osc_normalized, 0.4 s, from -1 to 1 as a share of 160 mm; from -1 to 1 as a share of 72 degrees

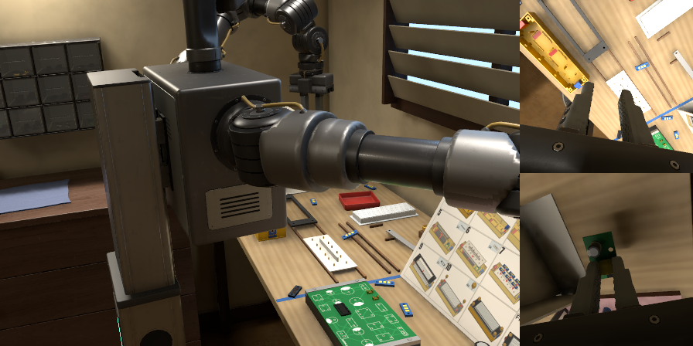R 516 -565 856, 5 26 -96, -15 -95 -27, 15. L 412 299 1086, 0 0 -100, 58 -82 1, 29. Base. Camera -196 -977 1415, 31 89 -32, 94 -35 -6

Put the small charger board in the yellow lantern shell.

[-0.515, 0.306, 0.138, -0.059, 0.018, -0.023, 0.99, 0.000, 0.000, 0.000, 0.000, 0.000, 0.000, 0.47, 0.000, 0.000, 0.000]
